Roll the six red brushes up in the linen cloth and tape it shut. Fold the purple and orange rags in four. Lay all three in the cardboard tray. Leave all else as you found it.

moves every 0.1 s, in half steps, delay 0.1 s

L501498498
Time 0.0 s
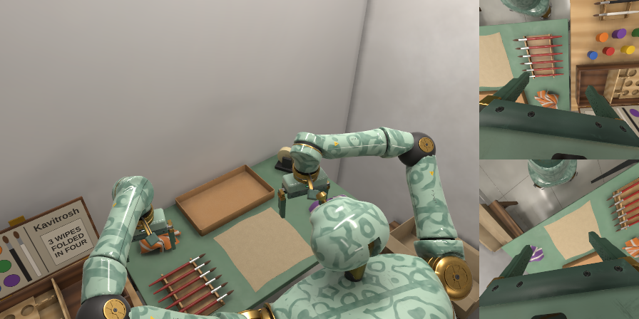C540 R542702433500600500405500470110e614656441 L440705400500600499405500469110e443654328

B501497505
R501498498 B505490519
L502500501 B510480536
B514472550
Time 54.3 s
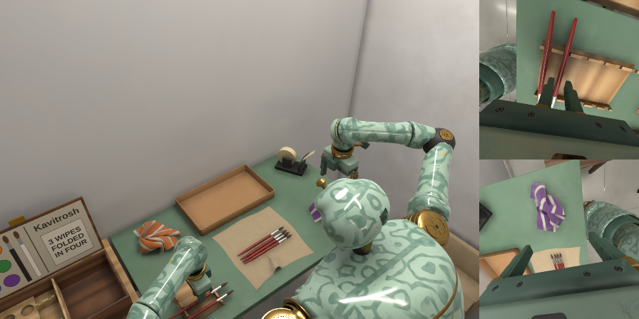C540 R579725484500600500558500418110e651681480 L466763402500600500442500582021e443701333

L500518500
L500522500
L501520498
L501512498
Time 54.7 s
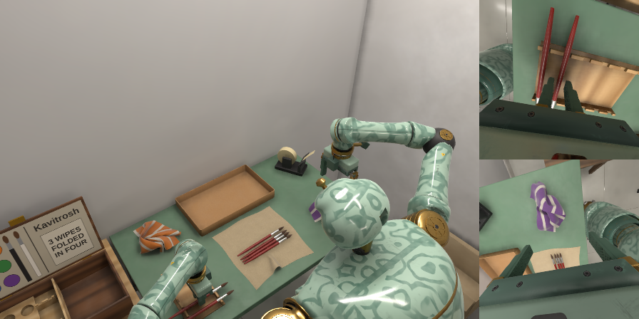C540 R579725484500600500558500418110e651681480 L466767402500600499442501582021e443703334

hold
hold
L500500500502500501487
hold
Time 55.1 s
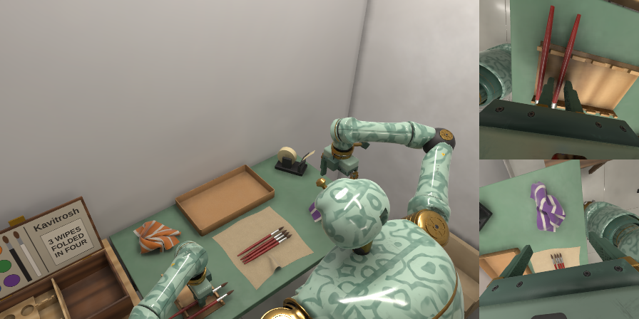C540 R579725484500600500558500418110e651681480 L466768402500600500442500582009e443703334

hold
L501498498
L501498498500500500497
L500498500500500500505
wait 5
L501476498
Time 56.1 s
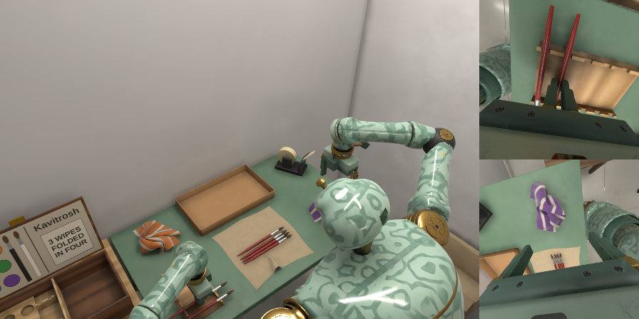C540 R579725484500600500558500418110e651681480 L466768402500600500442500582009e443703334

L505456503
L518458516
L533470535
L548484555
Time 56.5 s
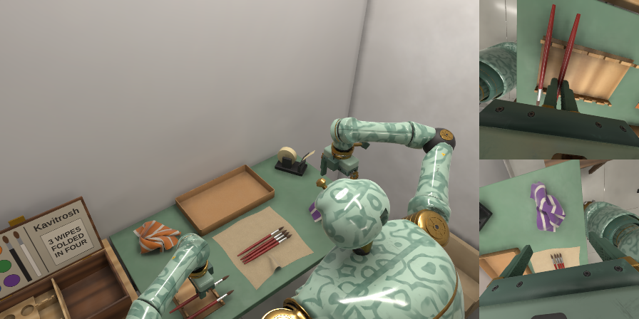C540 R579725483500600500558500418110e651681480 L470760406500600500442500582009e443700339

L561496565
L567500571501498498500
L567500571
L567498571
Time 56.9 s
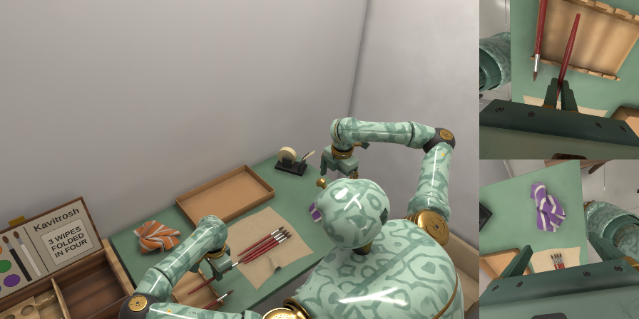C540 R579725484500600500558500418110e651681480 L483760421500600499441500581009e445698360

L566498573
L566500573
L566500573
L566500573500498500500
